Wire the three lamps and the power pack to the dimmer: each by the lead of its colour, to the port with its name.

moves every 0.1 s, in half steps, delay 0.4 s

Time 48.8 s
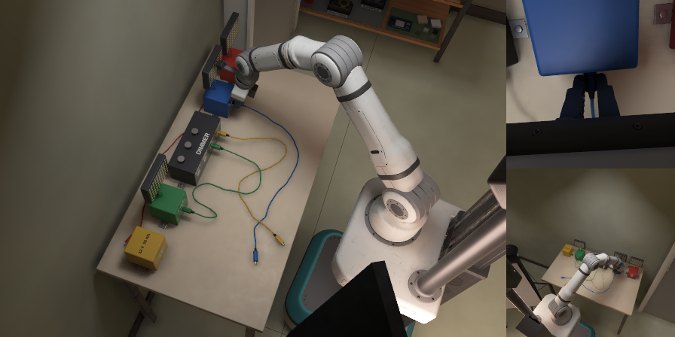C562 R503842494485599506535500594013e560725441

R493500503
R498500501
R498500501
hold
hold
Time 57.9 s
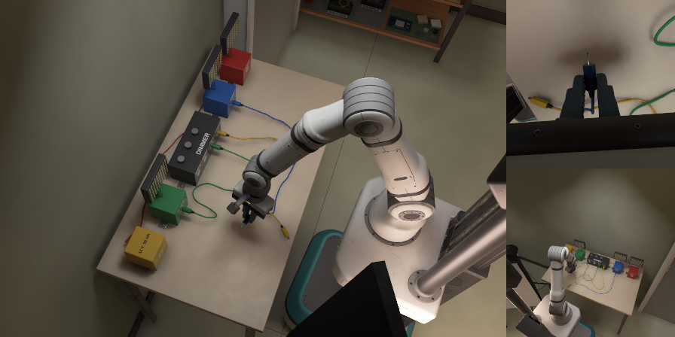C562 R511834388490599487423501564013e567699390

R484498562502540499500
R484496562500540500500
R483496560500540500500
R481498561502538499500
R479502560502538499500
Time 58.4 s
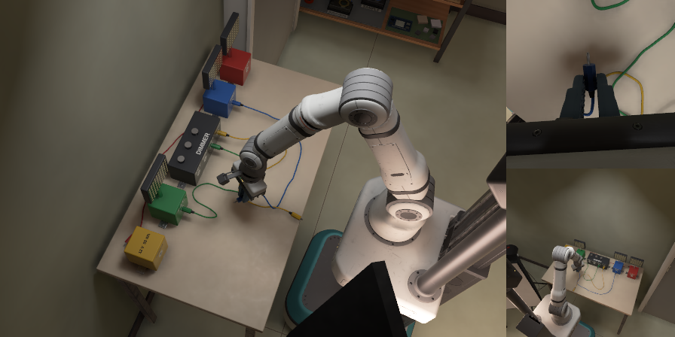C562 R507833404486599492451500587013e567700396

R476506559502540499500
R473510556502540499500
R469514551500540500500
R463522547500540500500
R461526541500540500500
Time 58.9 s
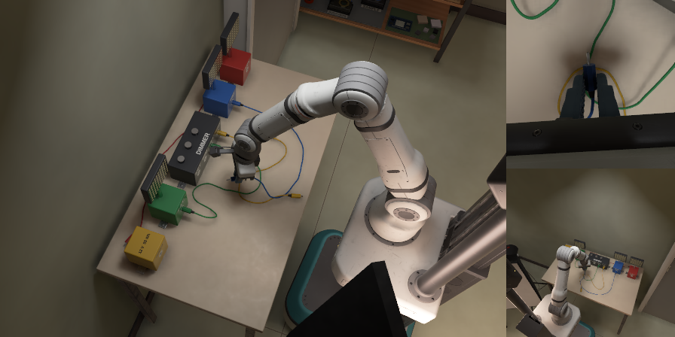C562 R503833420485599497483500599013e565702402

R461528533502536499500
R467526524502530499500
R475520514500520500500
R483512507
R494504502501502502500
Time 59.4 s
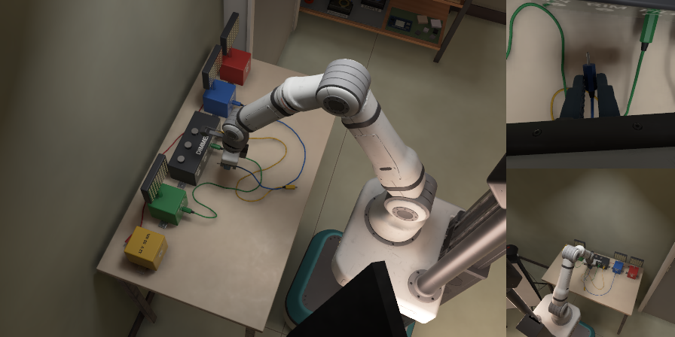C562 R495836432486599502516500599013e557709408

R498500501
hold
hold
R496500501
R487500505
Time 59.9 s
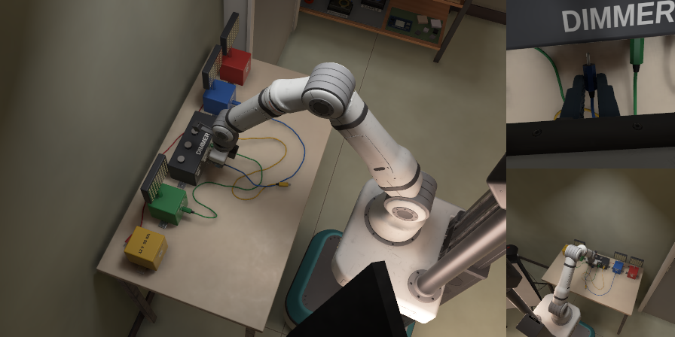C562 R488842437487599505534500594013e552714411

R460500514
R442500521
R464500512
R496498501
R502496499
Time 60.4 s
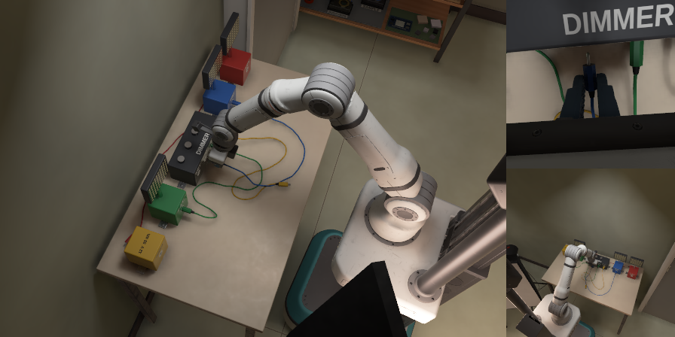C562 R487841437486599505534500594013e551714411

hold
hold
R481498507
R468500513
R478500509
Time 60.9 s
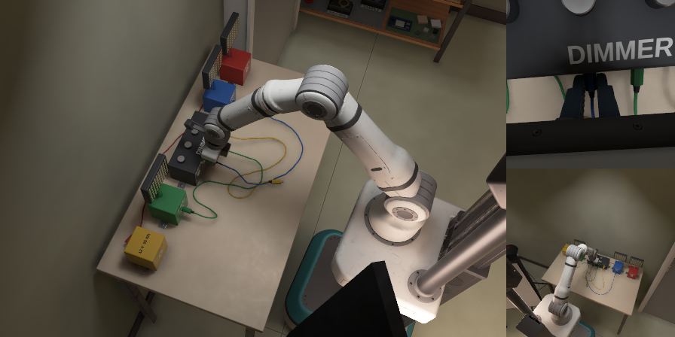C562 R483842439487599505534500594013e549717412

R494500502
R496500501
R498500501
hold
hold
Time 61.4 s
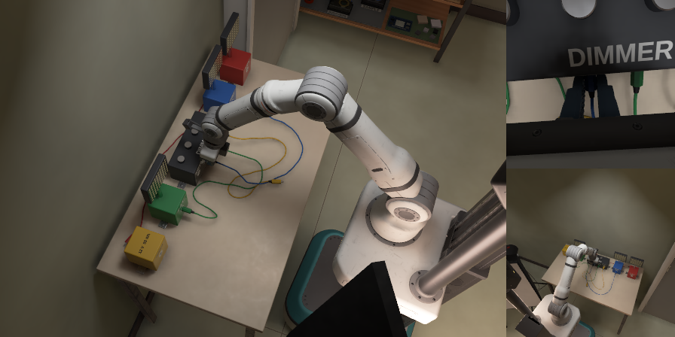C562 R482842439489599504534500594013e547718412

R496500501500500500512
hold
hold
hold
hold
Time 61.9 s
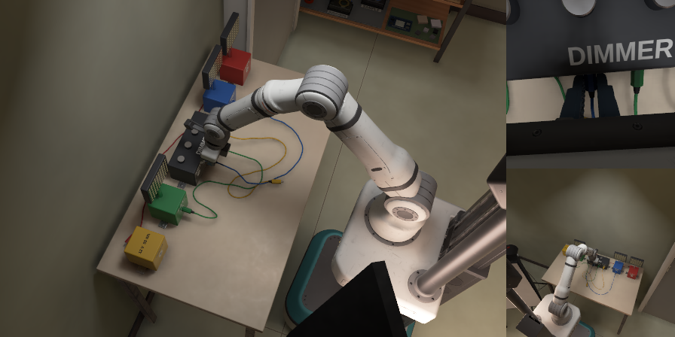C562 R482842439487599505534500594013e548717412

hold
R504496499
R507490497
R513482495500498500500
R518478491500492500500
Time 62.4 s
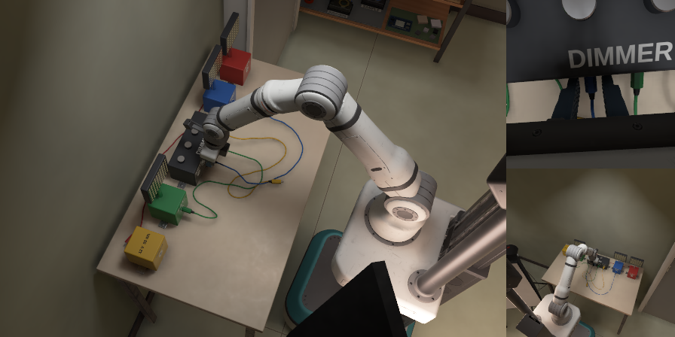C562 R482842439487599505534500594025e548717412

R523474487500482500500
R526472483500472500500
R528474478500464500500
R531478475500462500500
R529482471500460500500
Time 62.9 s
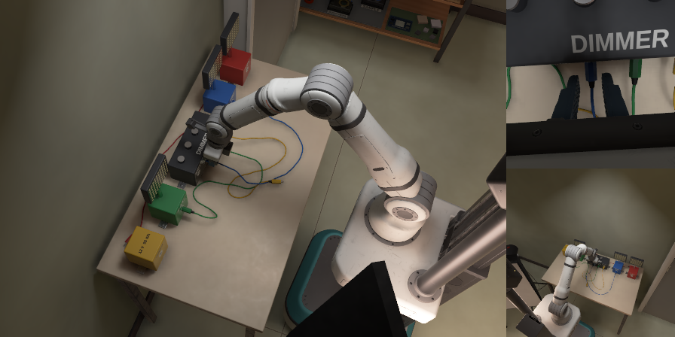C562 R485838438486599504530500595025e551714411

R529486469498460501500
R531490469498460501500
R531490469500460500500
R530494467500460500500
R529496465500460500500
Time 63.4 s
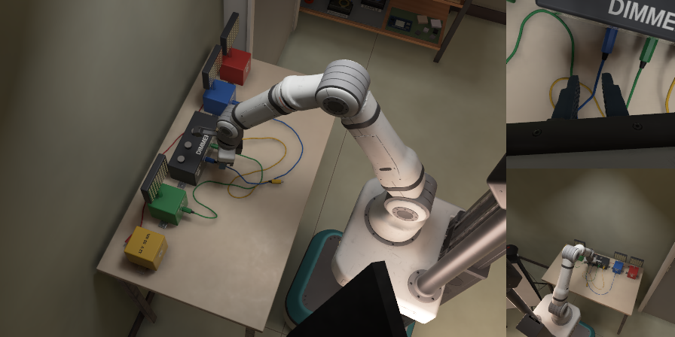C562 R492833431485599500498500600025e558708408

R529498465500460500500
R527498466498460501500
R527500466498460501500
R527502466499460498500
R527500466500460500500
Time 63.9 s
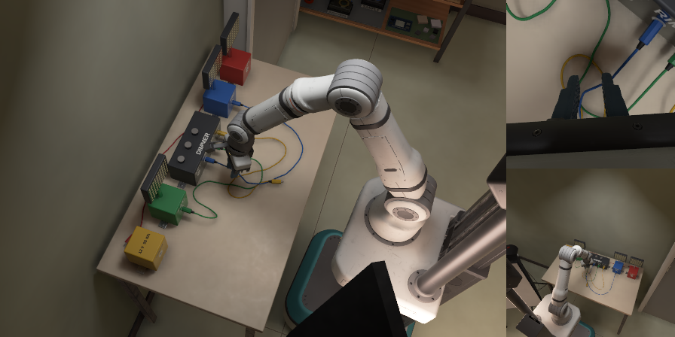C562 R499831423486599495464499593025e563704404

R529500465500460500500
R529500465498460501500
R528500463497460499500
R526500464499460498500
R527500466500460500500
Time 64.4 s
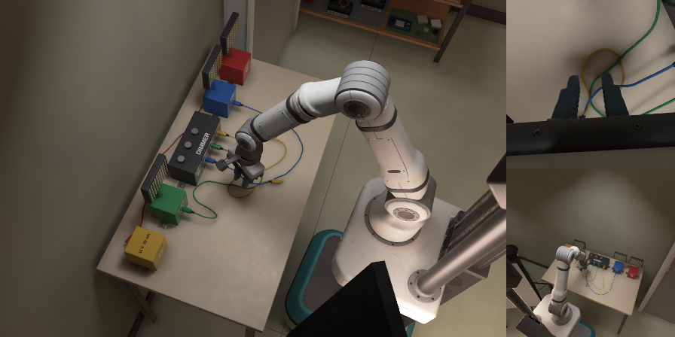C562 R506832414488599490433499575025e566701401

R527502466498460501500
R529502465498462501500
R527500466500462500500
R527500466500460500500
R527500466500460500500
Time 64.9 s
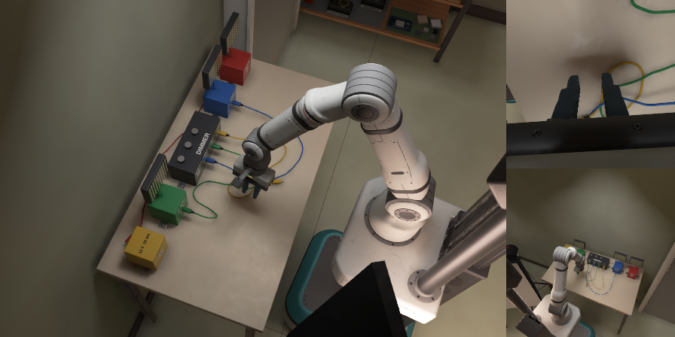C562 R514832405493599486411500546025e569699398

R529500465497460499500
R529500465498460501500
R529502465500460500500
R527504466500460500500
R527506466499460498500
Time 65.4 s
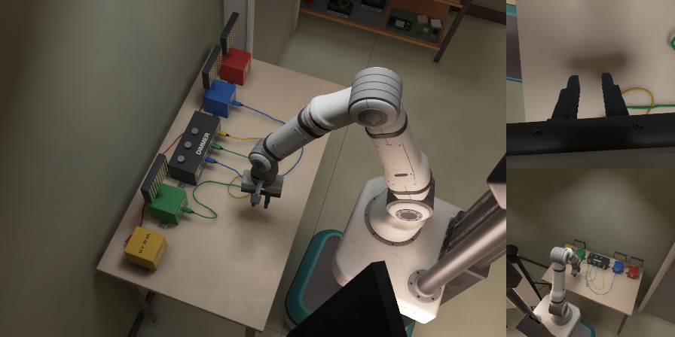C562 R520832397497599484401500517025e571697394

R528510467497460499500
R526512468497460499500
R524518469500462500500
R523522471500462500500
R517526478500460500500
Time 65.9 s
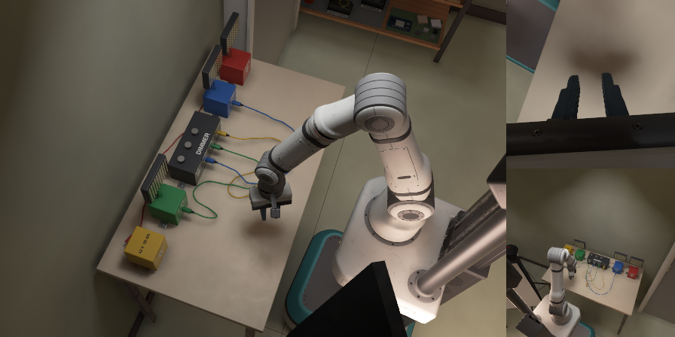C562 R527833388503599484402500481025e572696390

R512526487497462499500
R506522493497470499500
R503514497500480500500
R500506500
R500502500500498500500
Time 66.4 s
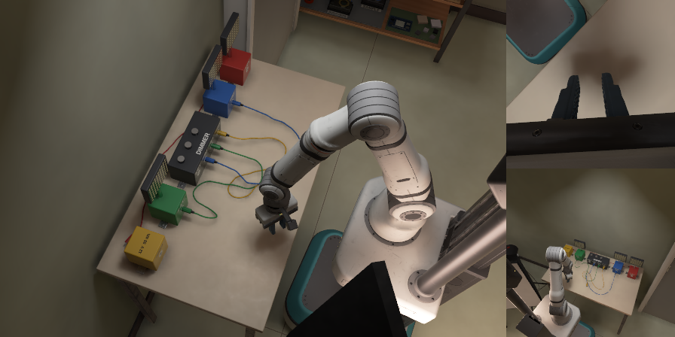C562 R533838380509599486415500448025e569698386

hold
hold
R501500502500506500500
R501498504500514500500
R500498506500526500500
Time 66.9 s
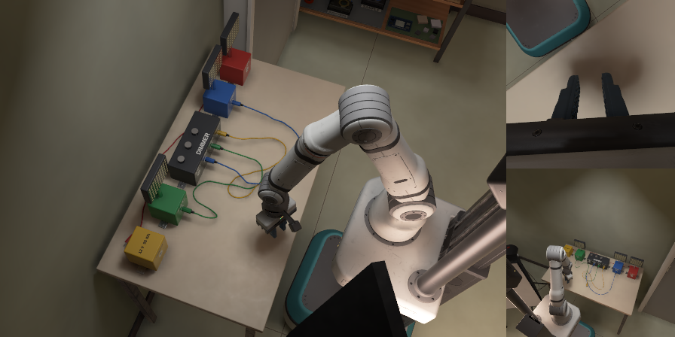C562 R533841379511599487424500435025e565700386

R499498509500534500500
R500498511500540500500
R498498512500542500500
R498496512500542500500
R499496513500540500500
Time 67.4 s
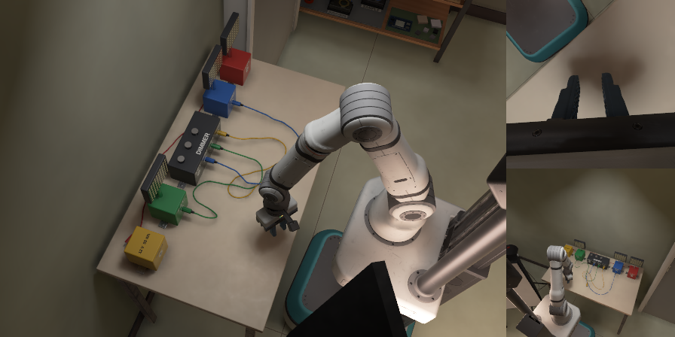C562 R534841380510598485416500445025e566699386

R500496515503540501500
R499498513503542501500
R498498512500542500500
R499498513500542500500
R500498515500540500500
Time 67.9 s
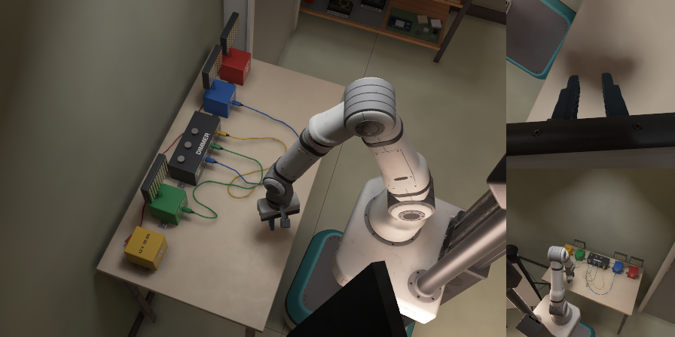C562 R533841383504598483402500479025e568698389

R501496513500540500500
R499496513500542500500
R499496513500542500500
R499498513500540500500
R499498513500540500500
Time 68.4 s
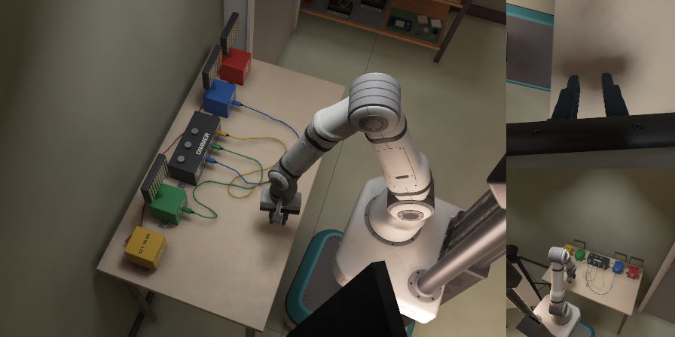C562 R533840387497598483401500516025e570697391

R499498513502540499500
R499498513502542499500
R499498513500542500500
R499496513500540500500
R499496513500540500500
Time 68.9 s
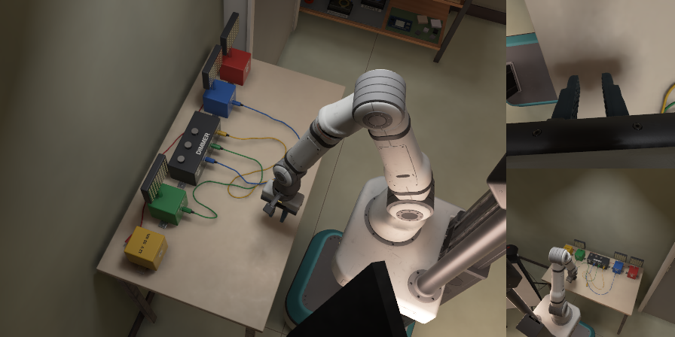C562 R533839390491598485413500550025e572696392

R499498513500542500500
R500498515500542500500
R500498515500540500500
R499496513502540499500
R499498513502540499500
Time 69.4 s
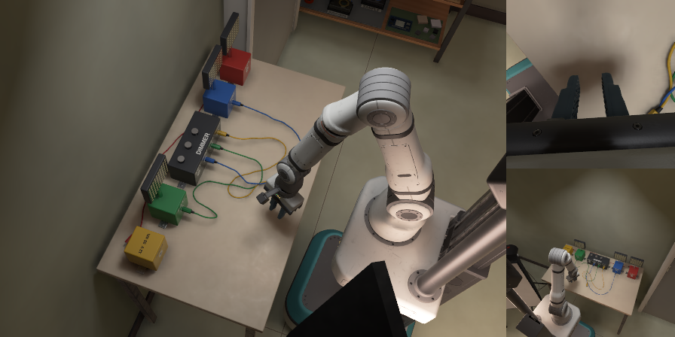C562 R532839394487598489437500578025e574696393

R499498513501542502500
R499498513500542500500
R499496513500542500500
R499496513500540500500
R500498515500542500500
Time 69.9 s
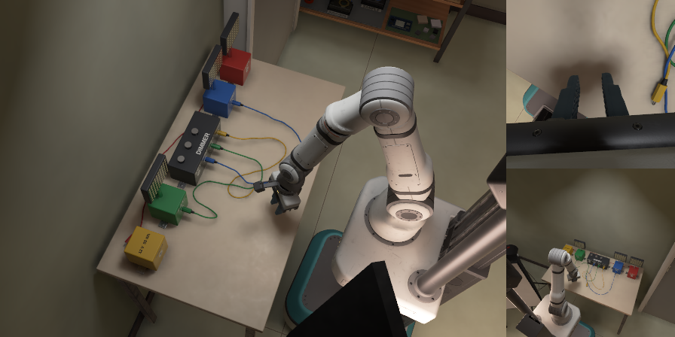C562 R532838397484599495469500595025e576695393

R500498515500542500500
R499498513500542500500
R499496513500542500500
R499496513502542499500
R499498513502542499500
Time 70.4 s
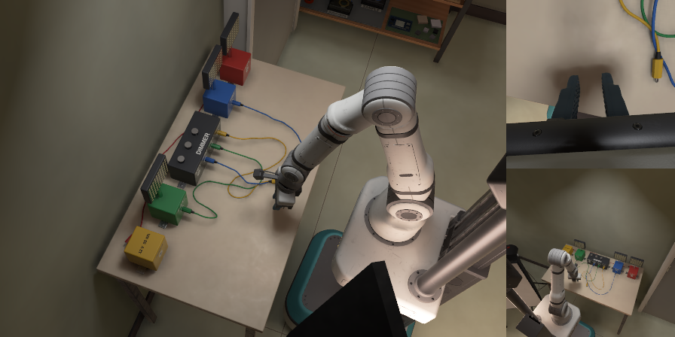C562 R532838401483599500502500600025e577694393

R499498513500542500500
R501498514500542500500
R501496514500542500500
R499496513500542500500
R499498513500542500500
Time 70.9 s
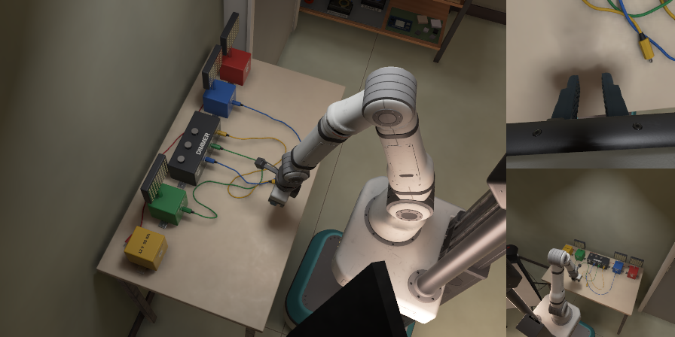C562 R532837404485599507541500591025e577694392

R500498515500542500500
R500498515500542500500
R499496513502542499500
R501498513502542499500
R501498513500538500500
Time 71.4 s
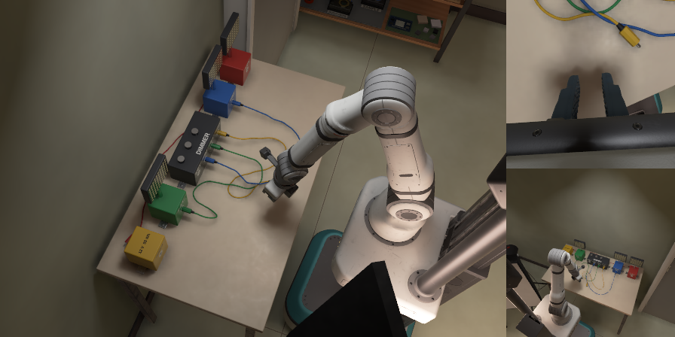C562 R532836408488599512571500570025e577695393

R499498509501524502500
hold
R499500498500502500500
R502500499
hold
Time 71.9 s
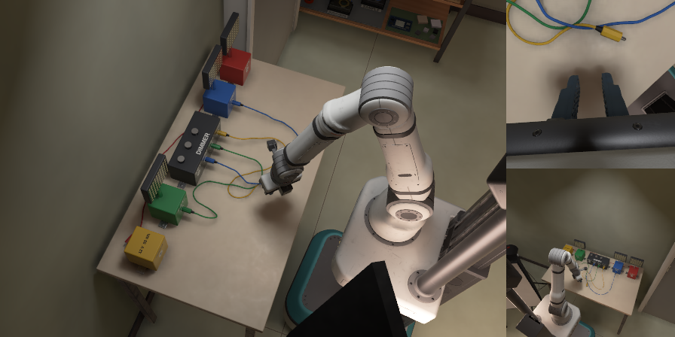C562 R532836412493599515591500541025e575695393

hold
hold
R498500505500516500500
R498498512500532500500
R500498515500540500500
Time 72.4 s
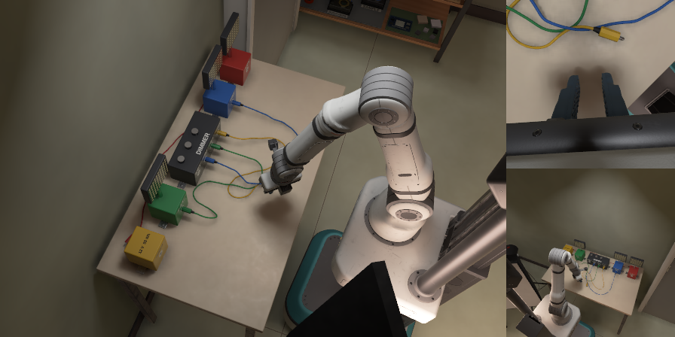C562 R532836412493599516592500539025e575695393

R501498514500542500500
R501498513502542499500
R499500513502542499500
R499500513500540500500
R500500515500542500500
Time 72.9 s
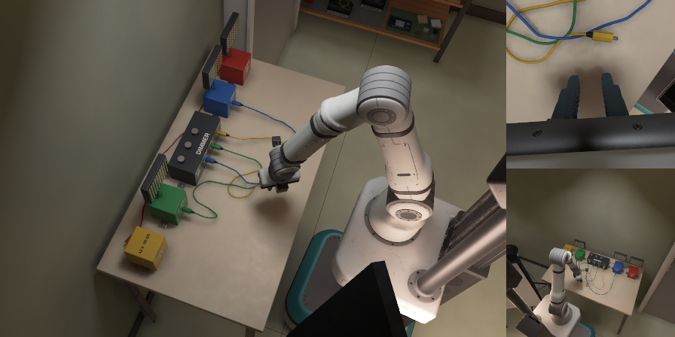C562 R532835413496599516597500522025e575695394

R501498514500542500500
R501500513500540500500
R499500513500540500500
R499502513500542500500
R500502515502542499500
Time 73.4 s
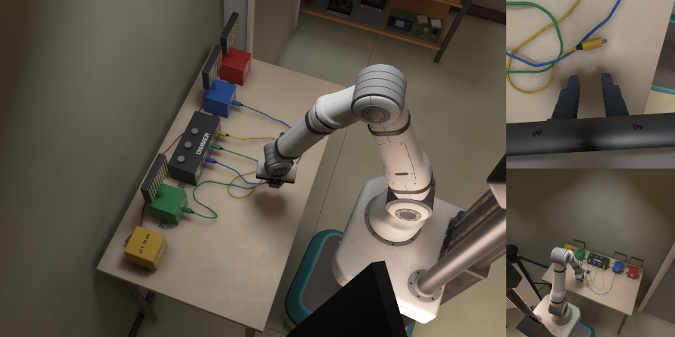C562 R532835417503599517598500481025e573697395

R501502513502540499500
R501502513500540500500
R499504513500540500500
R499504513500542500500
R500506511500542500500
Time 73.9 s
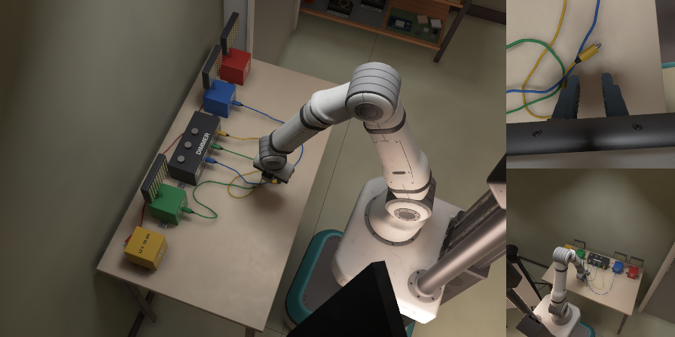C562 R531836421509598515585500447025e570698398

R500506511501540502500
R500508511502540499500
R502508510502540499500
R501510508500542500500
R500512506500542500500
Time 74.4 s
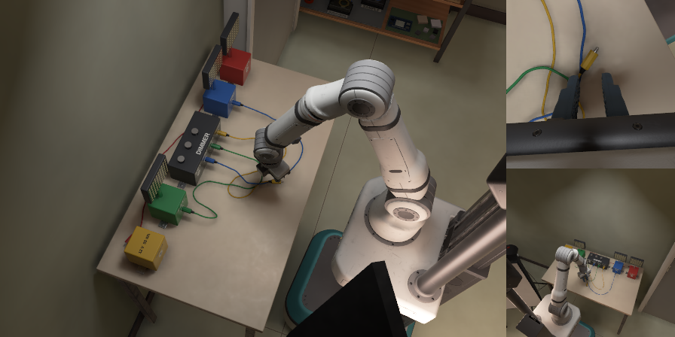C562 R531837424514599510560500420025e568700401

R500512504500540500500
R499512503500540500500
R501510502500538500500
R501506502500530500500
R500504500500522500500
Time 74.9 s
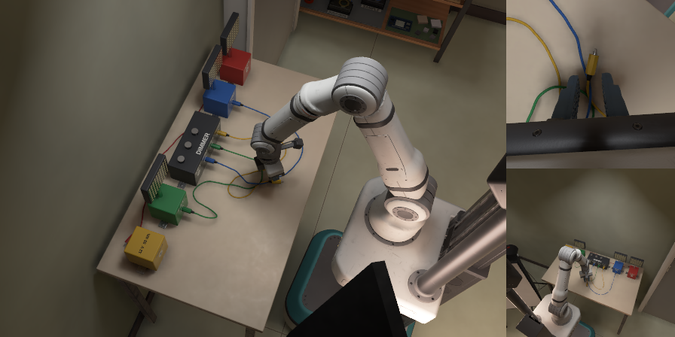C562 R531839426517598505528500404025e565702405

hold
hold
hold
R502504499500500506494
R502512499501500513500
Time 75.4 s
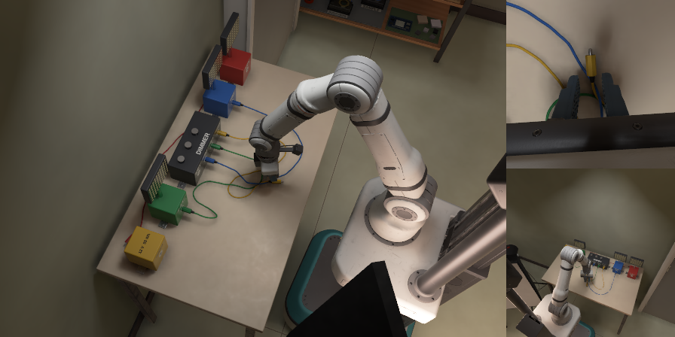C562 R531841426517598500502500400025e563704407

R504524499500500517500
R506534500501500519500
R504540500500500515500
R504540500499500509500
R502530499
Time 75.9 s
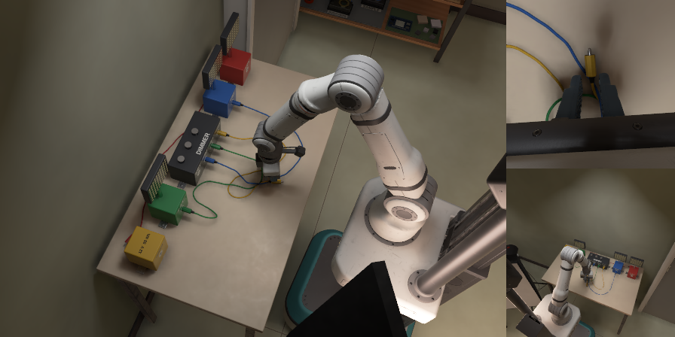C562 R532843426512599500501500400019e564704408

R500518500
R500508500
hold
hold
hold
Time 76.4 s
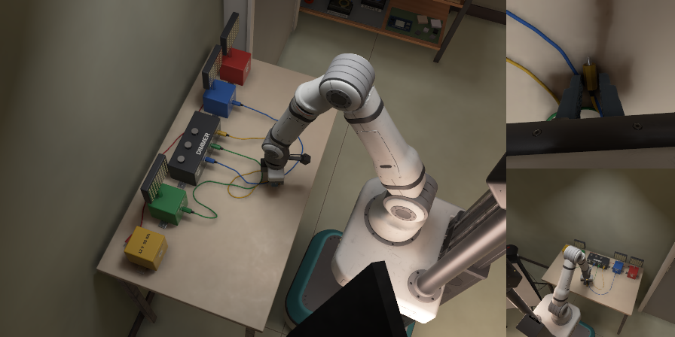C562 R532852426503600500501500400019e561707411

R500500500500500500481
hold
hold
hold
hold
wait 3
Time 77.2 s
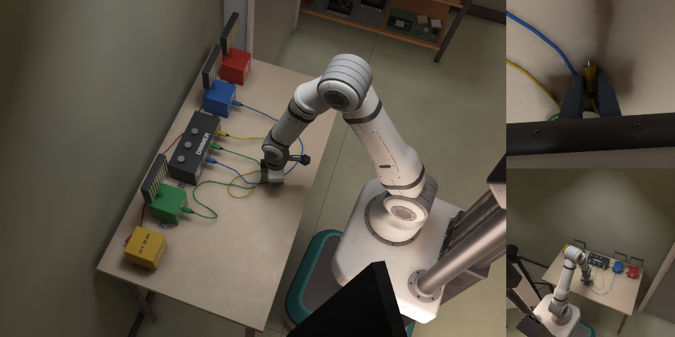C562 R532853426503600500501500400014e560708412

R500494500
R500486500500498500500
R499472498500488500500
R496462495500478500500
R492454490500470500500
R487452484500464500500
R480454476501460497500
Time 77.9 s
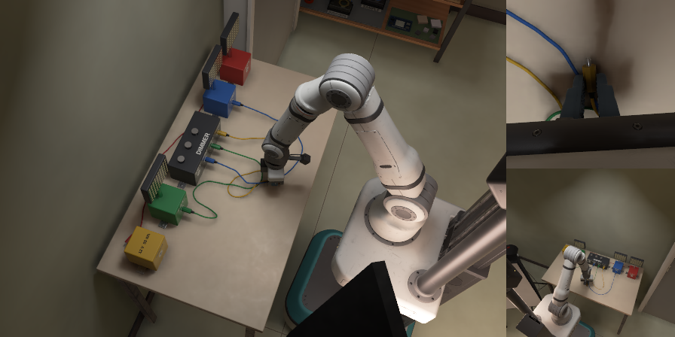C562 R532851426503600500502500400013e560707411

R474460472501460497500
R469468465499460498500
R467476461500460500500
R467484459500460500500
R464490458500460500500
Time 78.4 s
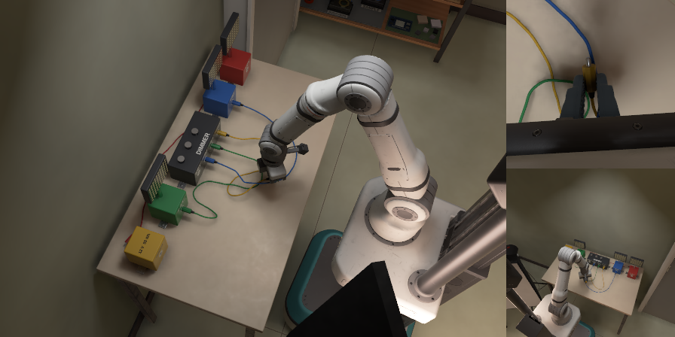C562 R529840422504600502531501405013e568701405

R464494458499460498500
R463496456500460500500
R463498456498460501500
R463498456498460501500
R463500456500460500500
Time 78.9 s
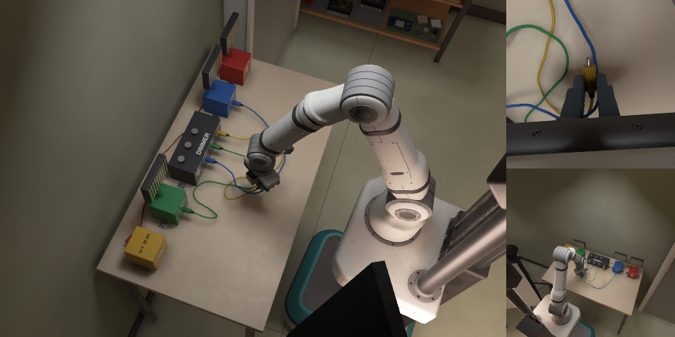C562 R520835412504600504562501422013e568699397

R463500456500460500500
R463498456500460500500
R463498456500460500500
R464498454500460500500
R464498452500460500500
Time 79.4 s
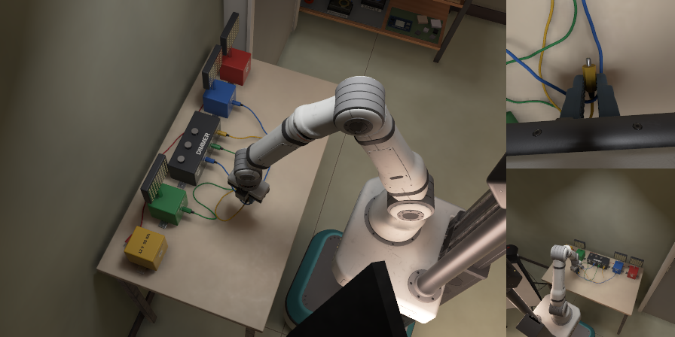C562 R512834403502600505584500446013e564701392

R466496451497460499500
R466496447497458499500
R467494438496456500500
R467494427494454500500
R465492417489454500500
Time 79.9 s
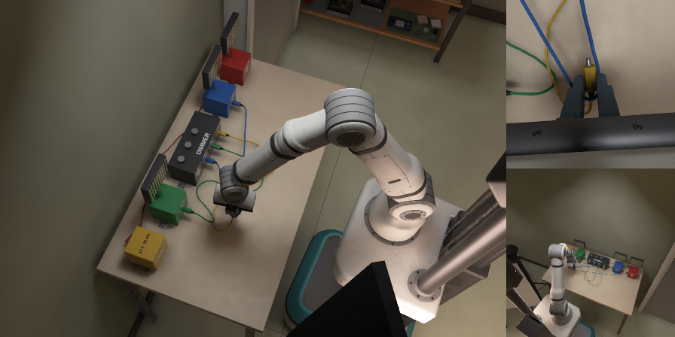C562 R501835392501600508598501481013e559704386

R509498494498508501500
hold
hold
R502492478494496502500
hold
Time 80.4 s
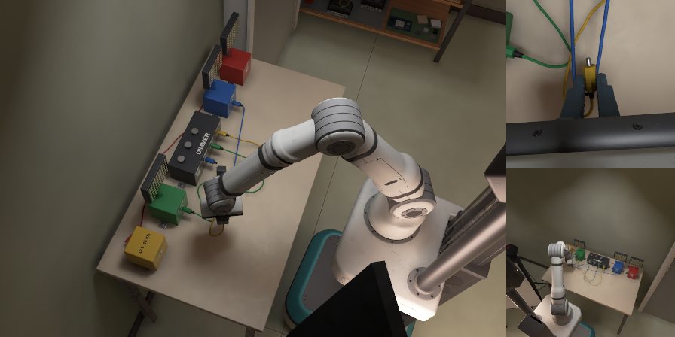C562 R493835388501599513600498510013e554708381

R503494480
R502494484
R500496485
hold
R503496486
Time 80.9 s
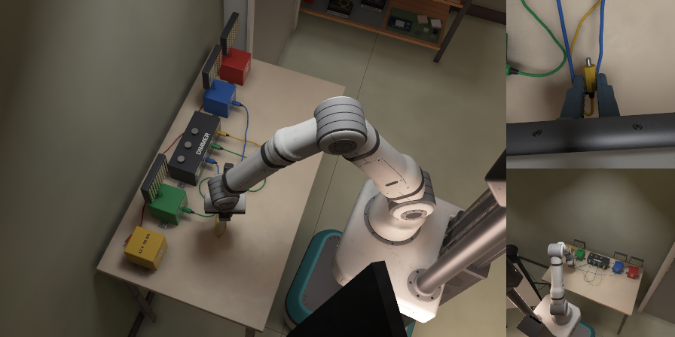C562 R496835391500599515600500499013e555707383

R501496487
R502496488
R500496489
R501496491
hold
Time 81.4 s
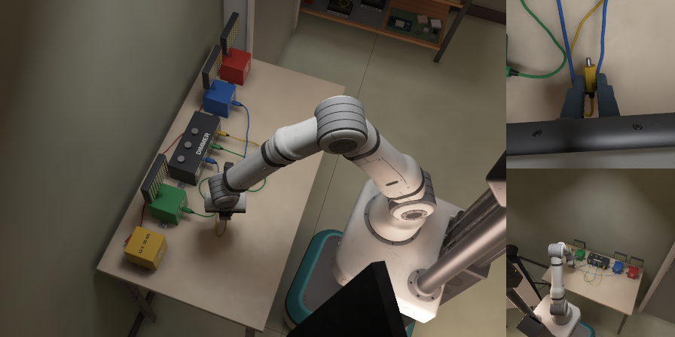C562 R496835392500599514600500499013e555707383

R506496493
R512494497
R525490509
R536486520
R547484531
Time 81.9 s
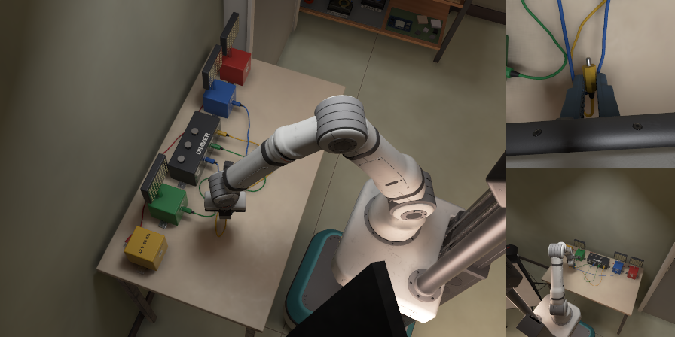C562 R495835392500599514600500500013e555707384

R553484541
R550486545
R544488541
R531492529
R520494518
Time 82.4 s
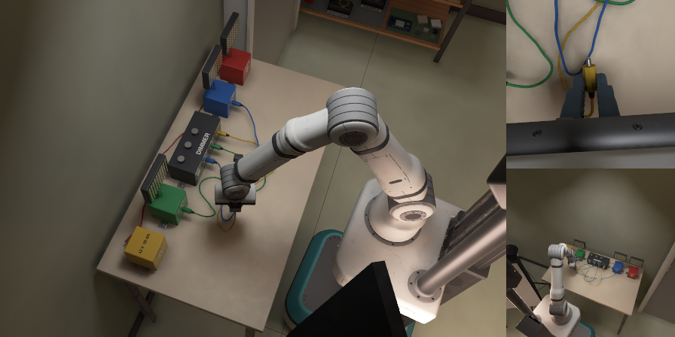C562 R503833397500599512600500501013e560703386

hold
R503498503
hold
hold
R495500493500494500500
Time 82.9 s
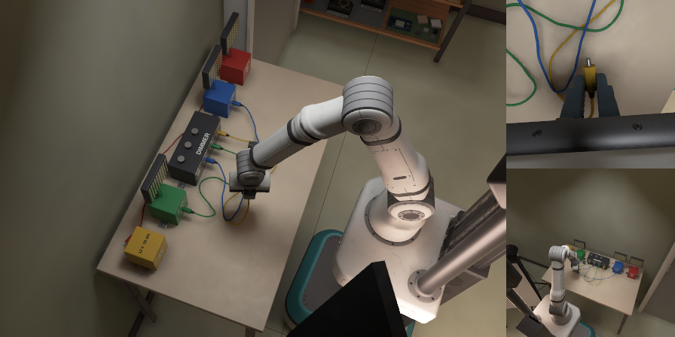C562 R512831405500599512600500500013e567699390

R490500487500486500500
R481502473498478501500
R473502464497470499500
R464502454497464499500
R462504446497464499500
R460504443498464501500
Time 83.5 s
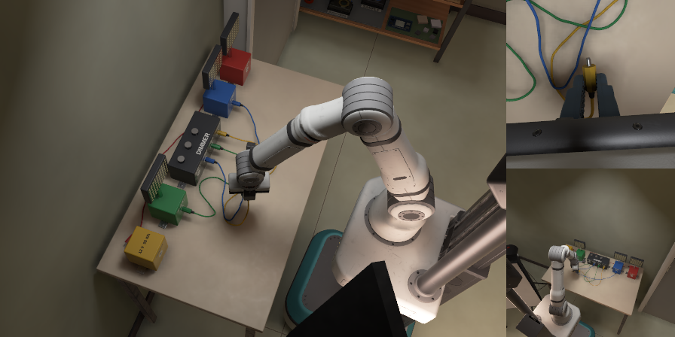C562 R511831403499599512600500507013e567699390

R458504443498464501500
R458504443497464499500
R458504443497464499500
R460504443497462499500
R459504445498462501500
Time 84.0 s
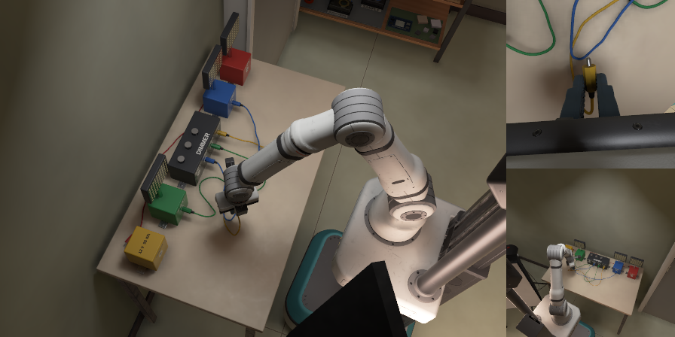C562 R501832391496599510593500537013e562702385

R463504450497464499500
R468504457497466499500
R477502468497474499500
R486500480500482500500
R494500491500490500500
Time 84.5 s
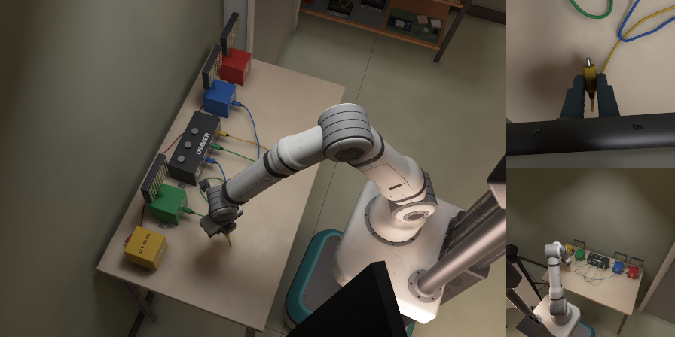C562 R492833378494600507578500562013e556706379

hold
hold
R491502495500496500500
R482506488501490502500
R463512476501482502500
